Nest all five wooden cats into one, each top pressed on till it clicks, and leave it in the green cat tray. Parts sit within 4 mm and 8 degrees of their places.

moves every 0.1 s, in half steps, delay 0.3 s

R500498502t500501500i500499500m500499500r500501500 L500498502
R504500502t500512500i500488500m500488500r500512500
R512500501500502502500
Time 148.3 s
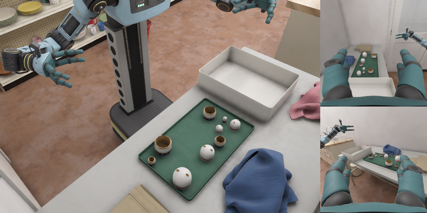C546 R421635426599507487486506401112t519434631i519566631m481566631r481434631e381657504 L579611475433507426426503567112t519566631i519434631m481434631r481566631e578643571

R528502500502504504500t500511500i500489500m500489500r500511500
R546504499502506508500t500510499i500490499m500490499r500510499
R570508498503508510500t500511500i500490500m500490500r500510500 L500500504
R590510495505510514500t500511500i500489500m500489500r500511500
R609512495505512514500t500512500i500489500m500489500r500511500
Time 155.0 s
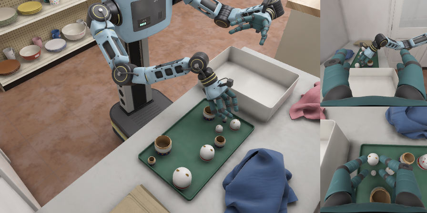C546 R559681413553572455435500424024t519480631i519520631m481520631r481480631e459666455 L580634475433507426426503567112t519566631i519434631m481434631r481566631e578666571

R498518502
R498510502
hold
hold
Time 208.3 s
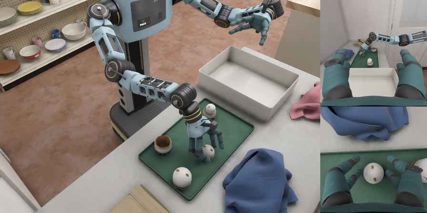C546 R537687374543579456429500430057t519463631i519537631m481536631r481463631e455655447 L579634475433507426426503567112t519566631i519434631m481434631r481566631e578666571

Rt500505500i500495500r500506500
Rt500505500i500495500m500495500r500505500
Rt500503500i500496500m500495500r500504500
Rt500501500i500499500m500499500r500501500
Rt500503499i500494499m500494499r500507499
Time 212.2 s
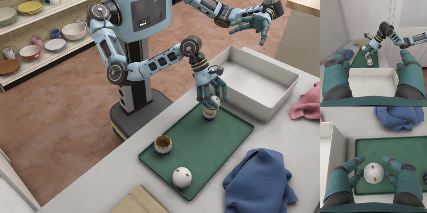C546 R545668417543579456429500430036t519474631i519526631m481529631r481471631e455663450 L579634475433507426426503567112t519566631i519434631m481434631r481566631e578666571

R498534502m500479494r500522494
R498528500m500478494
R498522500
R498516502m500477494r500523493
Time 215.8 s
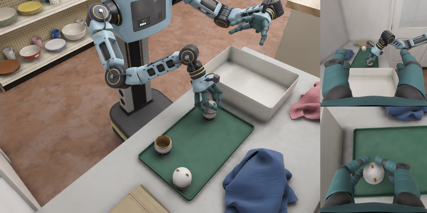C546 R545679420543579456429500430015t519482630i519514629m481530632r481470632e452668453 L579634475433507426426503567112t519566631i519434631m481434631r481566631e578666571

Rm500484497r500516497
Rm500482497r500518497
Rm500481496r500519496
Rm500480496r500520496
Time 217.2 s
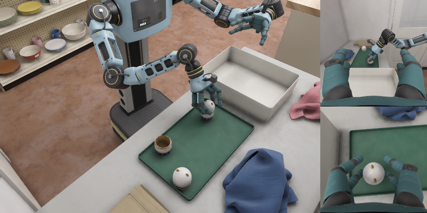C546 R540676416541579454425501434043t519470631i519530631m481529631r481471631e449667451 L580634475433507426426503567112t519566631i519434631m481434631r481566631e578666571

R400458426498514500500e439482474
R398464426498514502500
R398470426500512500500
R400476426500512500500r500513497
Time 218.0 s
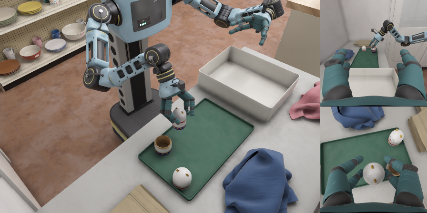C546 R509664392535579449417501445043t519470631i519530631m481529631r481471631e430663444 L579634475433507426426503567112t519566631i519434631m481434631r481566631e578666571

R464514474498508500500
R477512485498506500500m500487497
hold
R494502500
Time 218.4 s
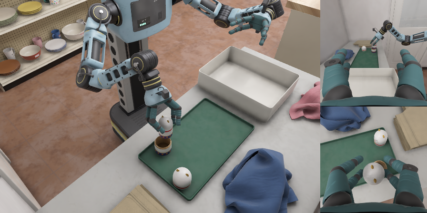C546 R499665385532579447414501450043t519470631i519530631m481529631r481471631e425663445 L579634475433507426426503567112t519566631i519434631m481434631r481566631e578666571

hold
Rr500512498
Rm500487498
hold
hold
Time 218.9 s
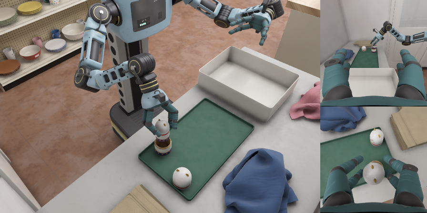C546 R498666384531578446413500451043t519470631i519530631m481529631r481470631e424663445 L579634475433507426426503567112t519566631i519434631m481434631r481566631e578666571

hold
R500498502
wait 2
R500500498
R500500492m500488497
R501508486e502494496
R501518482
R499530486
R498538492m500489498
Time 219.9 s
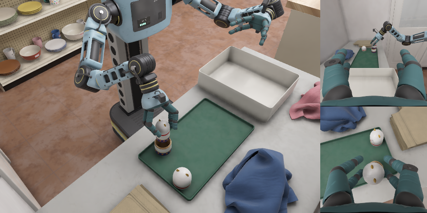C546 R498667383530579446413500451043t519470631i519530631m481529631r481470631e424663445 L579634475433507426426503567112t519566631i519434631m481434631r481566631e578666571

R498540500
R498538502
R498532502
R498526502
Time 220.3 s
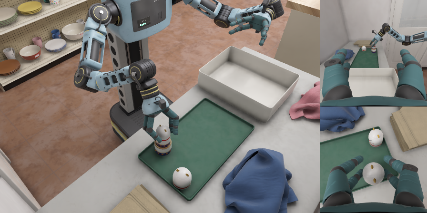C546 R498672380530579446413500451043t519470631i519530631m481529631r481470631e423664445 L579634475433507426426503567112t519566631i519434631m481434631r481566631e578666571

R500518502
Rm500489497
R500504502
hold
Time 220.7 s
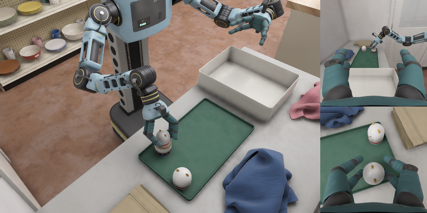C546 R498677380531578446413500451043t519470631i519530631m481529631r481470631e422666446 L579634475433507426426503567112t519566631i519434631m481434631r481566631e578666571

hold
Rm500489498
hold
hold
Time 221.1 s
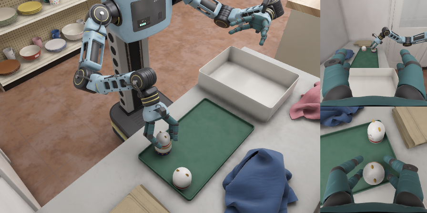C546 R498678380530579446413500451043t519470631i519530631m481530631r481471631e422666447 L579634475433507426426503567112t519566631i519434631m481434631r481566631e578666571

Rt500488500i500512500m500502500r500499500
Rm500504500r500497500
Rm500506500r500495500
Rm500507500r500494500
Rm500508500r500492500
Rr500492500
Rm500504500
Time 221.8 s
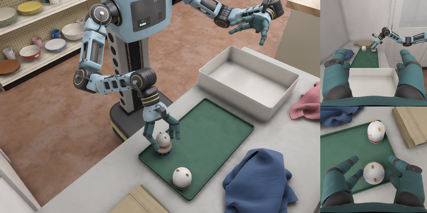C546 R498678380530579446413500451066t519459631i519541631m481535631r481467631e422666447 L579634475433507426426503567112t519566631i519434631m481434631r481566631e578666571

hold
hold
Rm500501500
hold
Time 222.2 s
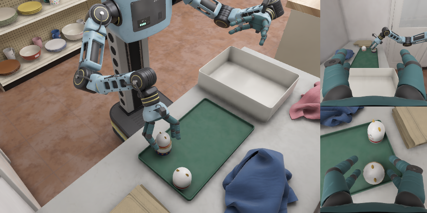C546 R498678380530579446413500451067t519458631i519541631m481541631r481459631e422666447 L579634475433507426426503567112t519566631i519434631m481434631r481566631e578666571

hold
R498490502
R498480502
R500462496
R505448486498500498500
R518442461494500498500
R532448432492500496500
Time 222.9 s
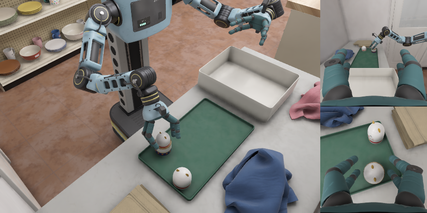C546 R498677380531578446413500451067t519458631i519541631m481541631r481459631e422666447 L579634475433507426426503567112t519566631i519434631m481434631r481566631e578666571

R546462409492500496500
R550476397492500496500
R550494401492500496500
R544506408490500495500
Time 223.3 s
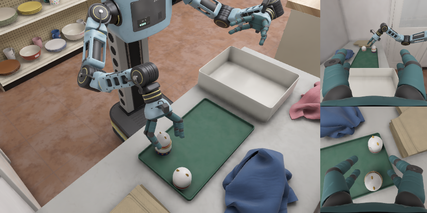C546 R503667371532576444413501451067t519458631i519541631m481541631r481459631e431660443 L579634475433507426426503567112t519566631i519434631m481434631r481566631e578666571

R534518428
R525524445492500498500
R516524465
R509522481494500498500
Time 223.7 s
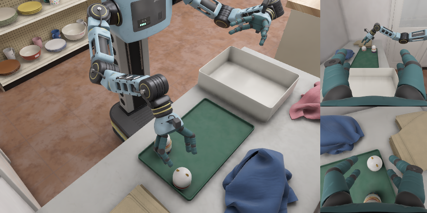C546 R510667356533574442413501451067t519458631i519541631m481541631r481459631e441653441 L579634475433507426426503567112t519566631i519434631m481434631r481566631e578666571

hold
R500508498
hold
hold
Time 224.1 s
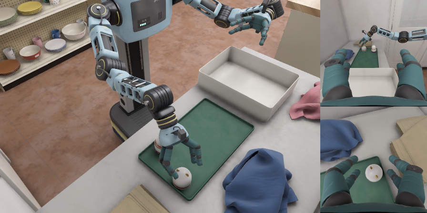C546 R513671350534572440413500451067t519458631i519541631m481541631r481459631e448650442 L579634475433507426426503567112t519566631i519434631m481434631r481566631e578666571

hold
R498502502
R498508502
R498520502
R498532502
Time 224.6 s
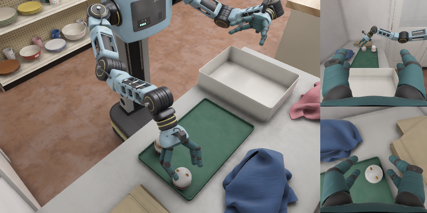C546 R513672349534572439413500451067t519458631i519541631m481541631r481459631e448650442 L579634475433507426426503567112t519566631i519434631m481434631r481566631e578666571

R498542502
R498548502
R498548504
R498540502
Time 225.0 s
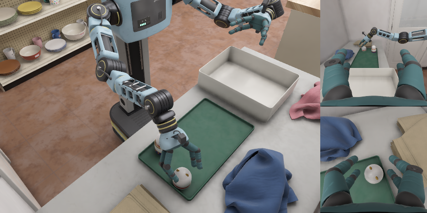C546 R513675349534572439413500451067t519458631i519541631m481541631r481459631e448651442 L579634475433507426426503567112t519566631i519434631m481434631r481566631e578666571

R498530504
R498520502
hold
hold
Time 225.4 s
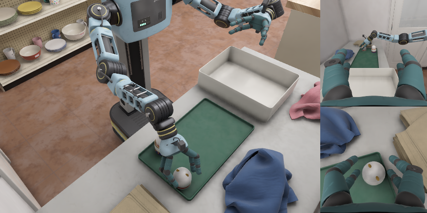C546 R513683349534572439413500451067t519458631i519541631m481541631r481459631e448654443 L579634475433507426426503567112t519566631i519434631m481434631r481566631e578666571

hold
hold
Rt500505500i500495500m500495500r500505500
hold
Rt500505500m500495500r500505500
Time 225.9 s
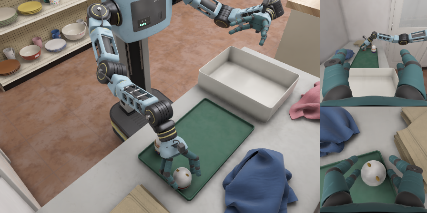C546 R513685349534572439413500451067t519458631i519541631m481541631r481459631e448655443 L579634475433507426426503567112t519566631i519434631m481434631r481566631e578666571

Rt500505500i500495500m500495500r500505500
Rt500505500i500495500m500495500r500505500
Rt500501500i500498500m500497500r500503500
Rt500505500i500491499m500490499r500510499
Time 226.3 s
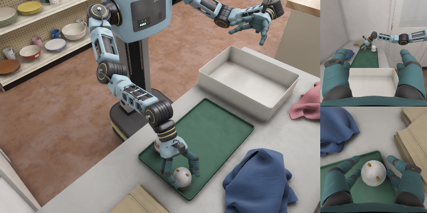C546 R513685349534572439413500451057t519463631i519537631m481537631r481463631e448655443 L579634475433507426426503567112t519566631i519434631m481434631r481566631e578666571

Rt500510498i500483497m500481497r500519497
Rt500514497i500478494m500475494r500525494
Rt500498501i500504501m500497500r500503500
Rt500493502i500511502m500496500r500503500
